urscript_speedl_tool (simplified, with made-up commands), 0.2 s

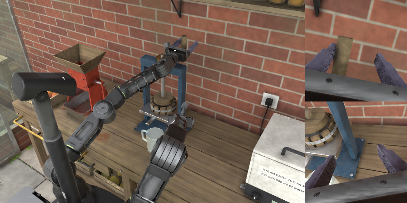R 120 918 1117, 18 57 80, 98 0 -21, 87. L 165 624 1402, 57 -14 81, 82 1 -57, 80. Camera 2038, -2 58 81, 100 4 0

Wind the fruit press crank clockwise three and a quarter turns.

right: speedl(in_tool([0.000, 0.000, 0.000, 0.00, 0.00, 0.00]), a=5)
right: rq_move(54)
left: speedl(in_tool([0.010, 0.065, -0.023, -0.17, -0.15, -0.03]), a=5)
left: rq_move(72)
